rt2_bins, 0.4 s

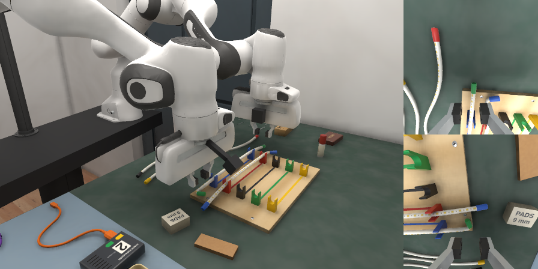R 747 -145 69, 1 7 -100, -25 -97 -7, 24. L 782 170 67, -1 0 -100, 100 -7 -1, 24. Camera 1024 -620 397, -46 80 -38, 87 49 -1

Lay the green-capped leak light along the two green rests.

0 129 129 127 128 128 128 179 130 128 126 128 126 125 178
